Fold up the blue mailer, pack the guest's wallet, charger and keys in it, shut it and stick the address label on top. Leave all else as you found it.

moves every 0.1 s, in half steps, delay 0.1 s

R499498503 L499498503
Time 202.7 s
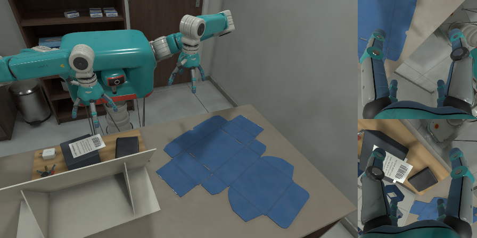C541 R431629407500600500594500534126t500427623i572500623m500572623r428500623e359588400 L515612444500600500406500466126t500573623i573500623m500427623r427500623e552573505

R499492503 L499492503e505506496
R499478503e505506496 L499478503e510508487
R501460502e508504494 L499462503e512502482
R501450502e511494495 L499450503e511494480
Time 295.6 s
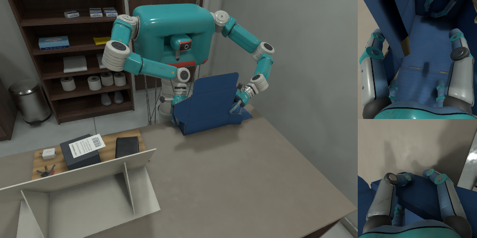C541 R511666441504584445537550579026t500483623i522500627m500522624r481500624e443595454 L567660460426551455433438540126t500573623i572500623m500427623r428500624e628623552

Li499500501m500493496
hold
Lr483500489
hold
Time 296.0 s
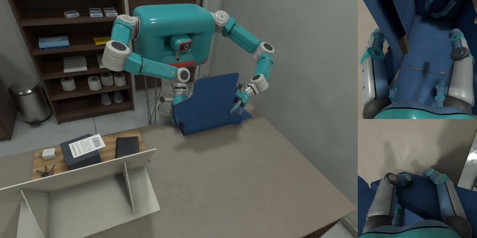C541 R511666441504584445537550579025t500483623i522500627m500522624r482500624e443595454 L567660460426551455433437540126t500573623i573500623m500427623r428500625e627623552

hold
Li497500501m500493497r482500488
Lr483500488
Lr483500487
Lm500493498r483500486
hold
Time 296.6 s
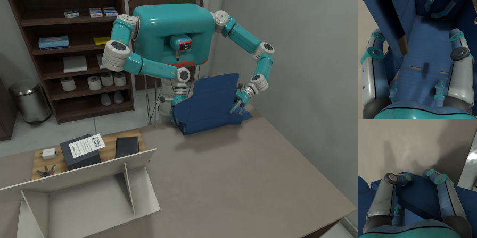C541 R511666441504584445537550579025t500483623i522500627m500522624r482500624e443595454 L567660460426551455433437540126t500573623i573500623m500427622r428500625e627623552

hold
R498516496
R497520497 Lr485500493
R497522497 Lm500494497r485500494
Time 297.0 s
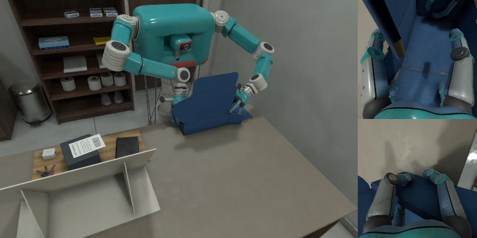C541 R511666441504583445537550579025t500483623i522500627m500522624r482500624e443595454 L567660460427550453432439540126t500573623i573500623m500427623r426500619e628623553

Lr485500495
Rm500499500 Lr485500495
Lr485500495
hold
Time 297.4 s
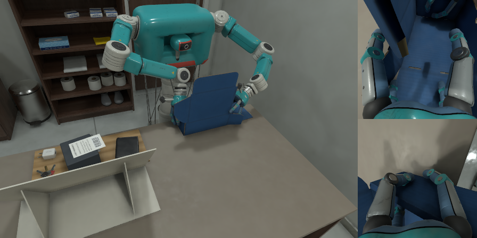C541 R511666441504584446537549579025t500483623i522500627m500521624r482500624e443595454 L567660460427550454432438540126t500573623i572500623m500427623r427500621e628623553

R496522495
R496526495 Lr485500493
R496530495 Li498500501
hold
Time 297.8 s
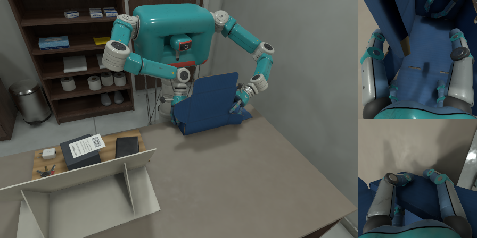C541 R511667441504584446537549579024t500483623i522500627m500521624r483500624e443595454 L567660460426551455433438540126t500573623i573500623m500427623r427500623e627623552

R496530495m500499500
hold
hold
R496534495 Lm500495496r484500490
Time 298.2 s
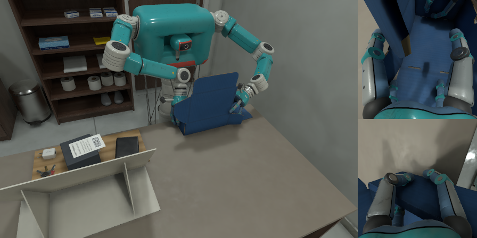C541 R511667441504585447536548580024t500483623i522500627m500520624r483500624e443595454 L567660460426551455433438540126t500573623i573500623m500427623r428500624e627623552

R495536493m500499500 Lr484500490
R495536493
Rt500503499i501500500 Lm500495498r484500489
Rt500504499 Lr484500488
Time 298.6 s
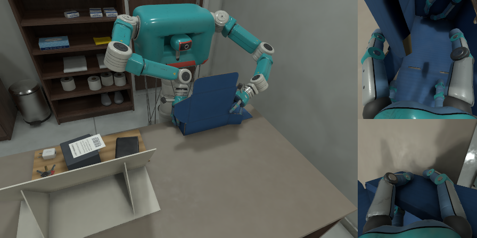C541 R512668441502585447537549579025t500481624i523500627m500520624r484500623e444596454 L567660460426550455433437540126t500573623i573500623m500427622r428500625e627624552

Rt500505498 Li498500500
R492532492t500505498e498516501 Lr484500487
R492536492e498516501 Lm500496499r485500489
R493540494
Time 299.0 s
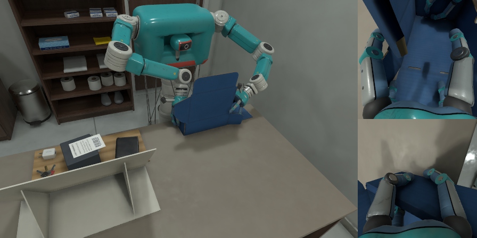C541 R511668441502584447537549579023t500483623i523500627m500519624r484500623e445595454 L567660460427550454432438540126t500573623i573500623m500427622r427500620e628624553

Li498500501r486500493
Lm500496499r486500494
R492540492 Lr486500495
Lr486500496
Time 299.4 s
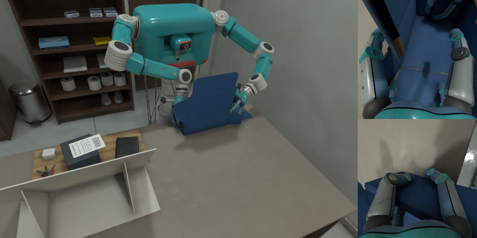C541 R511668441502585447537548579023t500483623i523500627m500519624r484500623e445595454 L567660460428550453432439540126t500573623i573500623m500427623r426500619e628623553

R492538492 Li498500501r486500496
R492530492
R491522493 Lr486500494
R491514493 Li498500501
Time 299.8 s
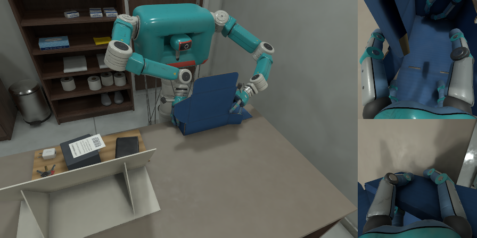C541 R511668441502585447537548579023t500483623i524500627m500519624r484500623e445595454 L567660460427551454433438540126t500573623i573500623m500427623r427500623e628623553

R491504493
R491498493t500501500 Lm500496498r486500493
R491492493t500499500
R492494492t500498500
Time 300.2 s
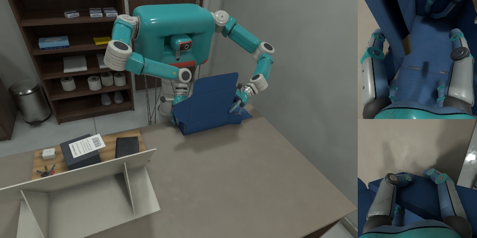C541 R511667441502584445538550578022t500484623i524500627m500520624r484500623e445594454 L567660460427551455433437539126t500573623i572500623m500428623r427500623e628623553

Rm500499500
R496500495
Rt500501500m500498499 Lr487500493
Rt500498500i501500500m500498500
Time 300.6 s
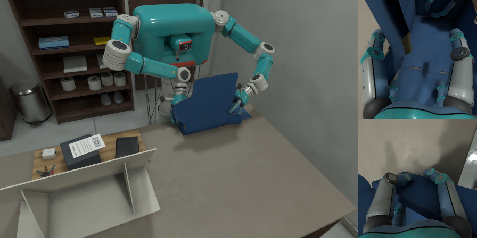C541 R511666441504583444538551577025t500482623i524500627m500521625r483500624e444594454 L567660460426550455433437539126t500573623i572500623m500427623r427500623e628623552

Rm500499500
hold
Rt500498500i501500500
Ri501500500
Rt500498500 Li499500500
Ri501500500
hold
hold
Lm500495498
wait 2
Rt500498499i501500499
Rm500497499 Li500500501
Rt500498500
Rt500496500
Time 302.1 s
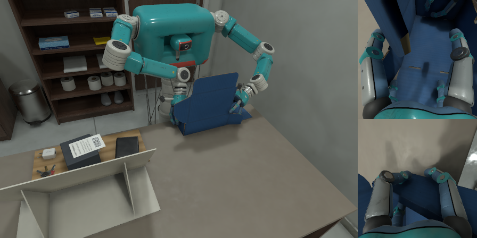C541 R511666441504583444538551577030t500477622i526500627m500520625r483500624e443594454 L567660460426551455433437539126t500573623i573500623m500427623r427500623e628623552

Ri501500500 Lr488500493
Rt500496500 Li498500500
Rt500496501i501500500m500498500
hold
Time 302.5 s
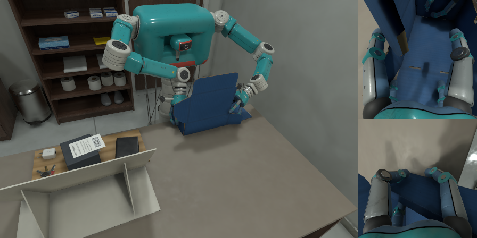C541 R511666441504583444538551577034t500472623i527500627m500520625r483500624e443594454 L567660460427550454433438540126t500573623i573500623m500427623r427500622e628623553

hold
R496506495 Lr488500495
R493508494
R493512494
R491516493
R491520493 Lr488500494
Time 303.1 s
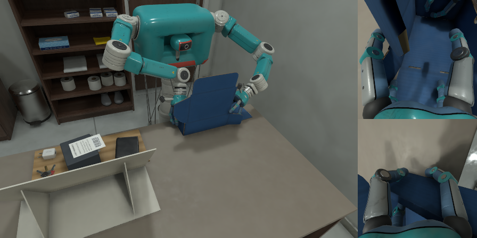C541 R511666441504583444538551578036t500470623i527500627m500519625r483500624e443594454 L567660460426550455433437540126t500573623i573500623m500427623r427500623e627623552

R488522492
hold
Ri501500500
hold
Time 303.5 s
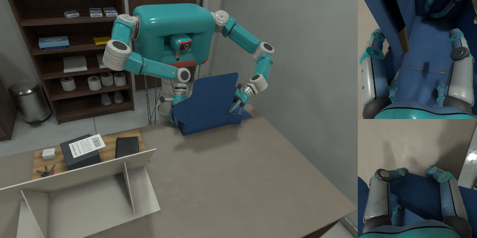C541 R510667441503584445538550578035t500470623i527500627m500518625r483500624e443594454 L567660460426550455433437540126t500573623i573500623m500427623r427500623e627623552

hold
R488514492i505500498
R488510492
Ri503500498
R490510491i499500498 Li499500501
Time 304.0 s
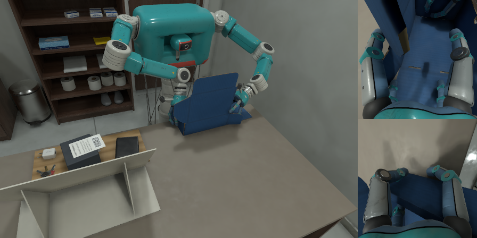C541 R510666441503584445538550578035t500470623i531500625m500519625r483500624e443594454 L567660460426550455433437540126t500573623i573500623m500427623r427500623e627623552

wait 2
Rm500489497r510500498
Rm500488496 Lr488500493
Rr509500498
Rm501491497r507499498
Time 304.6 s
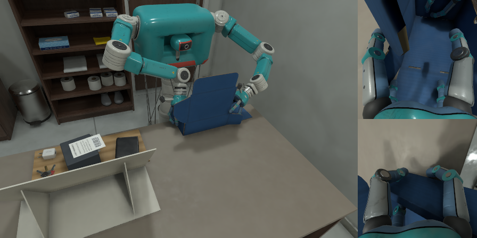C541 R511666441504583445537550578034t500470624i530500623m500517625r486500624e443594454 L567660460426550455433437540126t500573623i573500623m500427623r427500623e627623552

Rm501492497r506499498 Li498500500
Rm501493497r505498498 Lm500495498
Rm502493498r505498498
Lr489500495
R487512490
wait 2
R487516490 Lr489500495
R487518490
R484522489
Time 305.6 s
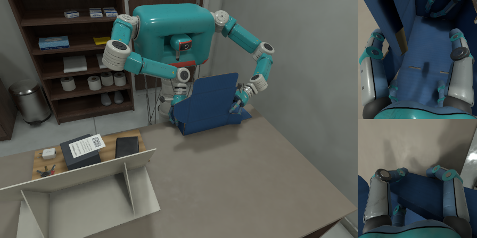C541 R511666441504583445537550578033t500470624i530500623m500516626r486500625e443594454 L567660460426550454433438540126t500573623i573500623m500427623r427500623e627623553

R484528489 Lr489500495
R483530490
R482532488 Li498500501
Lr489500495
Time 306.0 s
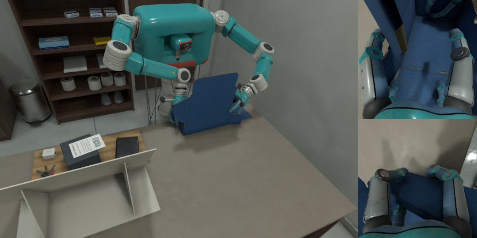C541 R511667441503584445537550578031t500470624i530500623m500514625r487500624e444595454 L567660460426550454433437540126t500573623i573500623m500427623r427500623e627623552

Ri501500500
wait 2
R481530486 Li498500501
R478534485
R478536485
R478538485
Ri499500500
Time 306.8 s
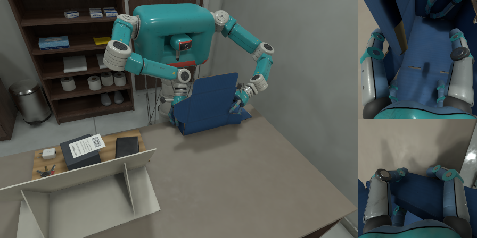C541 R511667441503584446537549579030t500470624i531500623m500513624r488500624e444595454 L567660460426550455433437540126t500573623i573500623m500427623r427500623e627624552

Ri498500500
Lm500495497
Ri498500500
Lr488500495
R481528486m500498500
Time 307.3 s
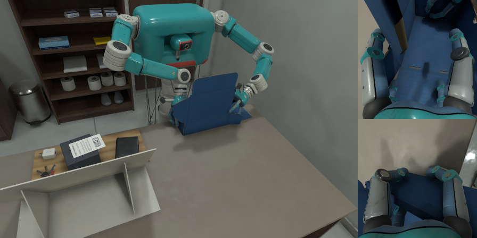C541 R511668441503584447537549579029t500470624i529500623m500513624r488500624e443595454 L567660460426550455433437540126t500573623i573500623m500427623r428500623e627624552

R482520488i501500500
R486510487i503500500m500498499 Lm500494498
R487502486492500497500 Lr487500493
R492496482495500489500i503500500
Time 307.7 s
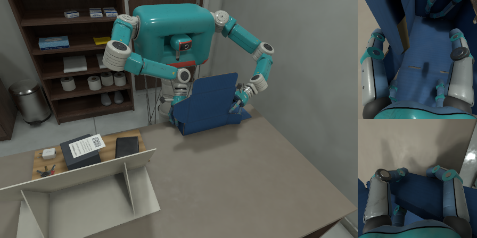C541 R511667441503584446537549579031t500470624i530500623m500514625r488500624e443595454 L567660460426550455433437540126t500573623i573500623m500428623r428500624e627624552

R497494477497500484500
R500492476499498483500i498500500
R501492478501498487500i498500500m500498499 Lr486500492
R499496483500500491500m500499500 Li497500501
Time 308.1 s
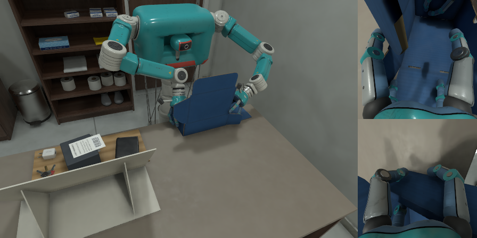C541 R511666438511584447542545579030t500470624i531500623m500514624r488500624e440594454 L566660460426550454433437539126t500573623i573500623m500428623r428500624e627624553

Rr502500499
Lr486500492
Rm500498499
Lm500493497
R497502493
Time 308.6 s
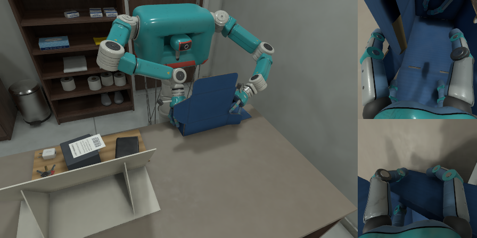C541 R512665438514584447543543579030t500470624i530500623m500513624r489500623e438595454 L566660460427550453433438539126t500573623i573500623m500428623r428500623e628624553

R497506493m500499500
R497510493 Lr486500493
R497514493
R495518493
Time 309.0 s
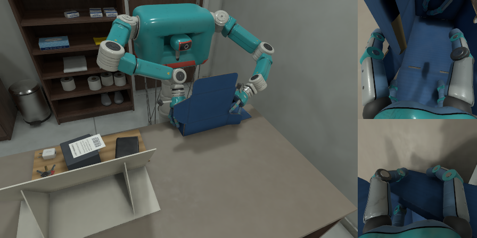C541 R512666438514584447543543579029t500470624i530500623m500513624r489500623e438595454 L566660460427550453433438539126t500573623i573500623m500428623r428500623e628624553

R495520493
R495524493 Li497500502
R495526493 Lr485500493
hold
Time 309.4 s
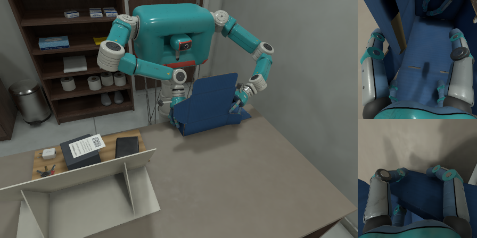C541 R512666438513585448542542580029t500470624i530500623m500512624r489500623e438595454 L566660460427550453433438540126t500573623i573500623m500427623r428500623e627624553

hold
Rm500499500 Li496500501
hold
Lr484500492
R494526492
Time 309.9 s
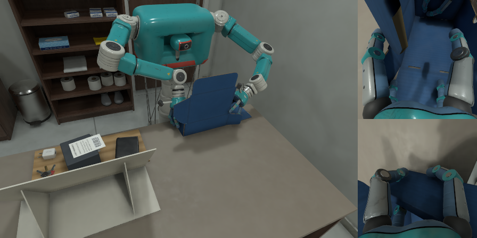C541 R512666438513585449542542581029t500470624i530500623m500512624r489500623e438595454 L566660460426549454433437540126t500573623i573500623m500428623r428500624e627624553

R494530492m500499499 Lr484500491
R494532492
R494536492 Li496500501r483500490
Lr483500489
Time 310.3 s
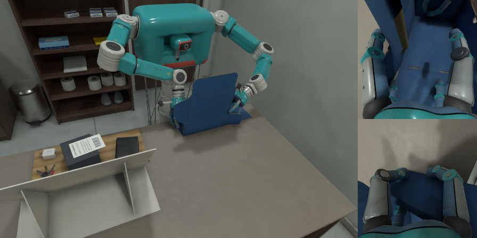C541 R512667438513586450542541581028t500470624i530500623m500512624r489500623e438595454 L566660460426549454433437540126t500573623i573500623m500428623r429500625e627624553

Lm500492497r482500488
Lr482500488
Rm500499500 Lr482500487
Li497500501r482500486
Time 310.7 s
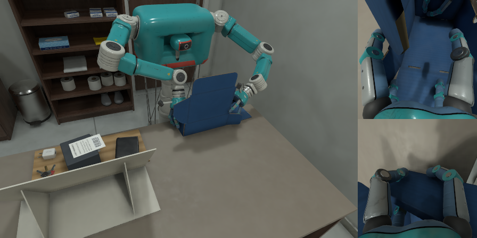C541 R512667438513586451542540581028t500470624i530500623m500511624r489500623e438595454 L566660460427550454433438540126t500573623i572500623m500428624r429500625e627624553

R492526491 Lr483500485
R491518489 Lm500492495r484500488
R488510488m500498499 Lr484500491
R488504488 Lr485500493
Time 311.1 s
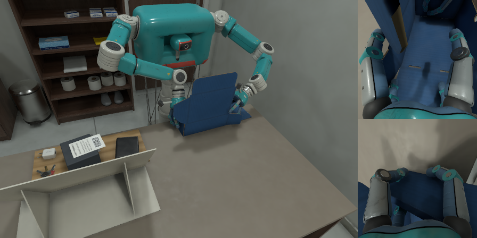C541 R512667438513586450542541581028t500470624i530500623m500512624r489500623e438595454 L566660460427550453432439540126t500573623i573500623m500429624r427500618e628624553

Lm500490495r485500495
R489506490
Lr485500496
Lr486500495
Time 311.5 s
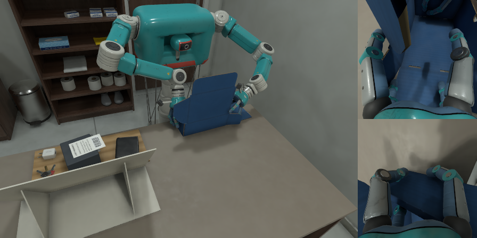C541 R511666438513585449542542580030t500470624i530500623m500513625r488500624e437595454 L567660460426550454433438540126t500573623i572500623m500429623r427500620e627624553

Rm500492498r509500497 Lm500489495r486500495
Rm500485492r514500492 Li498500501
hold
Rm500488493 Lm500488495
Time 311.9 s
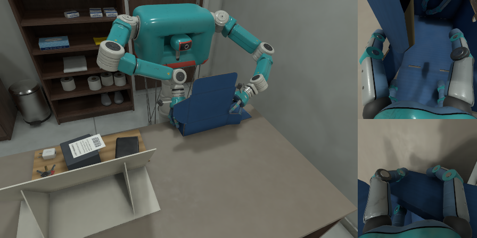C541 R512666438513585448542542580027t500470624i530500623m500511624r490500623e437595454 L567660460426550455433437540126t500573623i572500623m500429623r427500623e627624552

Rm501491495r510499494 Li499500501
Rm501492496r510499495 Lm500488494
Rm502492496r509498495 Lr485500493
hold
Lm500487494
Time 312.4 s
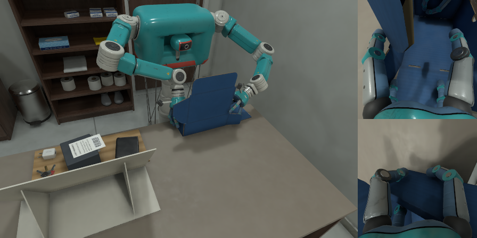C541 R512666438514585449542542580027t500470624i530500623m500510623r490500623e437595454 L567660460426550455433437540126t500573623i572500624m500428623r428500624e627624552

hold
Li499500500m500487494
hold
Lm500487493r484500491
hold
R489512490 Lm500486493
R487516490 Li499500500r484500490
R487520490 Li500500499m500486493
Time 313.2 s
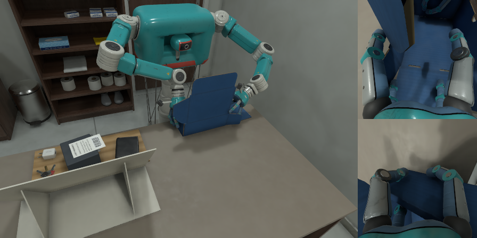C541 R512666438514585448542542580027t500470624i530500623m500510623r490500623e437595454 L567660460426550455433437540126t500573623i572500623m500428623r428500624e627623552

R484524489 Li500500499
R484530489 Li500500501
R484534487 Li500500501r484500491
R482538488
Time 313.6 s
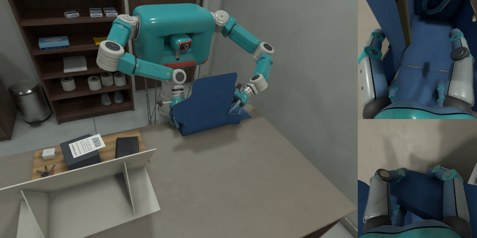C541 R512666438514585449542542580026t500470624i530500623m500510623r490500623e437595454 L567660460426550455433438541126t500573623i573500623m500428624r428500623e627624552

R482540488 Lm500486492
R481540486493502499500
Li498500501
hold
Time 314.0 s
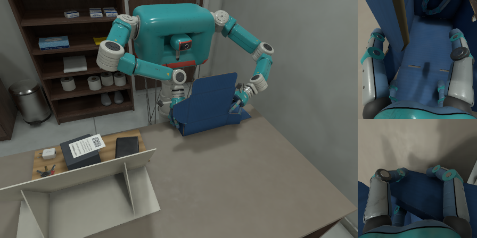C541 R512667438514586450542540581025t500470624i530500623m500509623r491500622e437595454 L567660460426550455433438541126t500573623i574500623m500427623r428500622e627624552

hold
R484540487m500496498
R484542487 Lr483500492
R486544488r509500495 Li497500500
R486546488r510500494
R486546488r511500494 Lm500487494
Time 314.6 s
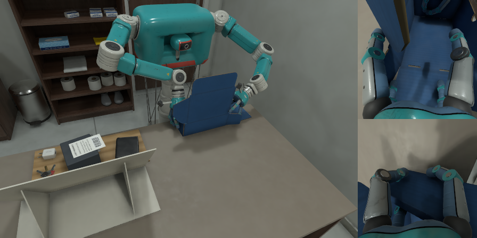C541 R512667438513586451542540581025t500470624i530500623m500508622r492500622e437596454 L567660460426550455433438541126t500573623i573500623m500427622r428500623e627624552

Rr511500494
Li498500501
Lm500488494
R486544488
R488536488 Lr482500490
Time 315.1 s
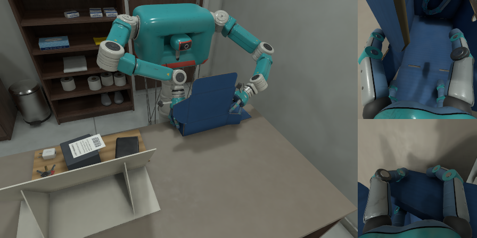C541 R512667438513586452542539582024t500470624i530500623m500508622r493500621e437596454 L567660460426550455433438541126t500573623i573500623m500426623r428500624e627624552

R489526490 Lm500488494
R492516491
R494504492e500502500 Li498500501r482500490
R496496495496500502500e500494500 Lm500489494r482500490
R495492498506500504500e500488500
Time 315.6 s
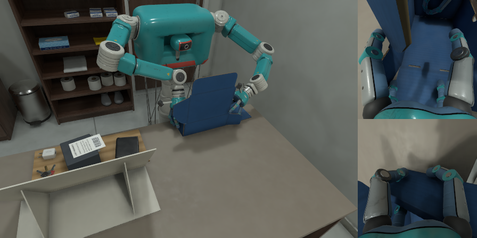C541 R512667438513586451542540581025t500470624i530500623m500508623r493500622e437595454 L567660460426550455433438540126t500573623i573500623m500426623r427500623e627624553

R496488502516498506500 Li498500501
R495486504521496508500 Li499500501m500490495
R496486506522496506500r507500496
R497490503518496505500
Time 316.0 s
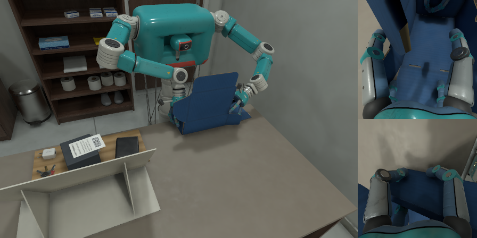C541 R511665439510591461538533586025t500470624i530500623m500508622r494500621e438592454 L567660460426550455433438540126t500573623i572500624m500426623r427500623e627623553

Lm500491496
hold
L502500499500500500500m500492495
hold
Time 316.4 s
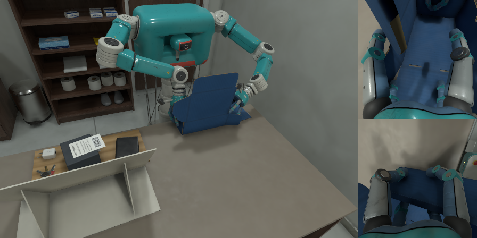C541 R511664440509594468536527589025t500470624i530500623m500508622r494500621e437591454 L567660460426550454433438540126t500573623i572500624m500426624r427500623e627623553

R500498500 L500500500i499500500r487500492
Li501500500m500496497r493500495
Lm500498499r495500497
R500498500 Lm500501500r497500498
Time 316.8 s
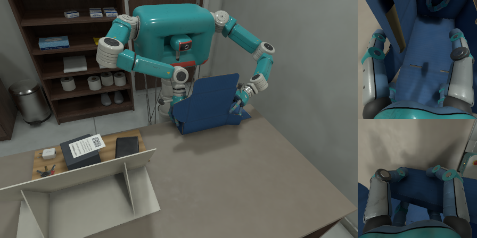C541 R511664440508594468536527589025t500470624i530500623m500508622r495500621e437591454 L567659460426551455433437539126t500573623i572500624m500421620r418500619e628623552

L499508503m500502501r498500499
R499498503503500501500 L498520505495500498500m500503502r499500500
R499498503504500500500 L497532508492502497500m500504503r501500501
L496536506i500500499m500505503r502500501
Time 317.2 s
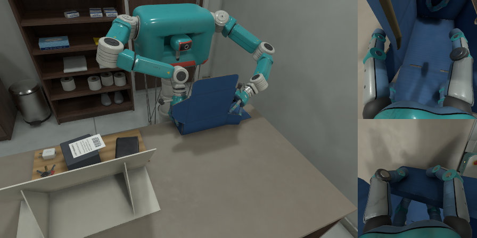C541 R511664440508595469536526589025t500470624i530500623m500508622r496500620e437591454 L567659460426550455433437539126t500573623i573500624m500421620r419500620e628623553

Lm500506503r502500501
Li498500500m500506503r503500501
Lm500507503r504500501
Ri504500500r500500501 Lr504500502
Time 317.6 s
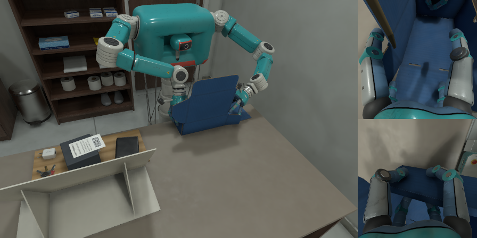C541 R511663440508595470536525590025t500470623i530500623m500509623r496500620e437591454 L567659461427551456433437539126t500573623i574500622m500424622r422500621e628623552

Ri507500501r496500501 Li497500501m500506502r505500502
Ri507500501 Lr506500503
Ri507500501r496500501 Li496500501r507500503
Ri507500501r495500502 Li496500502m500507503r508500504
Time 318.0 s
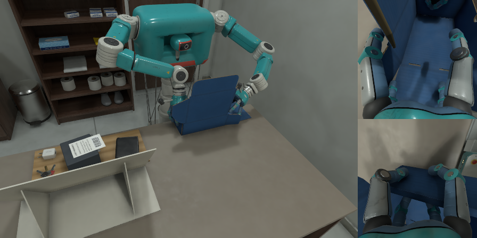C541 R511663440508595470536525590025t500470623i535500624m500509623r494500621e437591454 L567660461427551455432438539126t500573623i574500622m500425622r423500621e628623552

Ri507500501r495500502 Lr509500504
Ri506500500r495500501 Li496500502r510500504
Ri505500500r496500501 Lm500508503r511500504
Ri504500499 Li495500502
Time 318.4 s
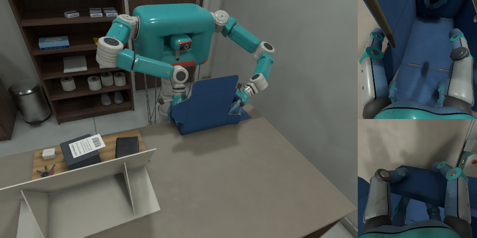C541 R511663440508595470536525590022t500470624i543500625m500505621r488500623e437591454 L567660461427551456432438539126t500573623i574500623m500425622r423500621e628623552

Ri504500499 L494532502m500508503r511500504
Ri504500499
Ri505500499 Lr503500502
Ri505500499 Lm500504501r499500500
